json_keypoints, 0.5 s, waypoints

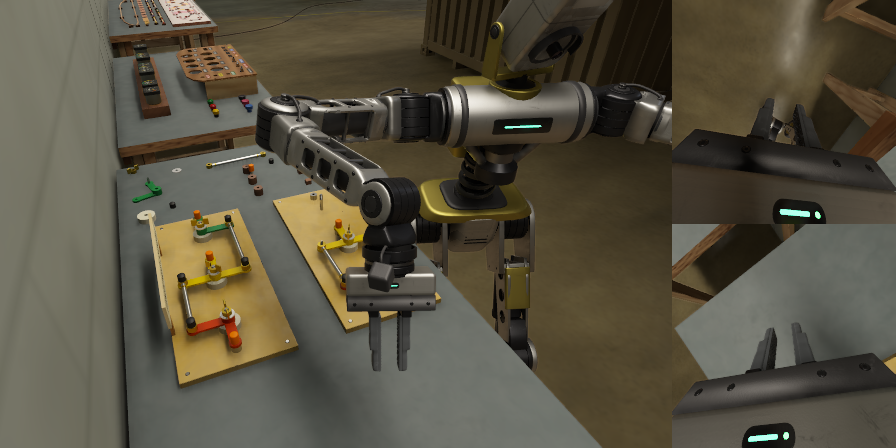R 556 -333 1002, 47 -3 -88, -6 -100 0, 22. L 522 319 965, 1 0 -100, 38 -92 0, 28. Base. Camera 941 -424 1496, -82 5 -58, 7 100 -1
{"right": {"points": [500.3, -329.8, 1107.6, 557.6, -312.0, 1001.5, 555.2, -354.4, 1001.6]}, "left": {"points": [521.5, 318.9, 1085.0, 531.3, 296.7, 965.0, 512.9, 341.0, 964.9]}, "base": [0.0, 0.0, 0.000]}

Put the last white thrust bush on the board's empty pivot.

{"right": {"points": [498.9, -329.8, 1108.3, 556.4, -312.0, 1002.4, 554.0, -354.4, 1002.4]}, "left": {"points": [520.0, 318.9, 1085.9, 530.2, 296.7, 966.0, 511.8, 341.0, 965.8]}, "base": [-130.5, -0.1, 0.001]}
